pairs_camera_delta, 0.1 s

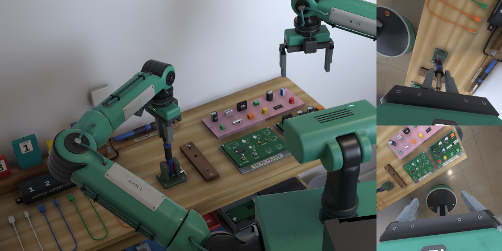R 320 -153 1712, 8 79 61, 99 -13 4, 110. L -65 30 1794, 8 79 61, -62 -44 65, 27. Base. Camera 1283, -8 -79 -61

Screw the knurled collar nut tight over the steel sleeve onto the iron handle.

R: position x=+0 y=+0 z=+0 rotation rx=+0.1 ry=+0.0 rz=+0.0 | L: position x=+0 y=+1 z=+0 rotation rx=-0.1 ry=-2.0 rz=-1.6 | base forward=+0 left=+0 turn_left=+0.0
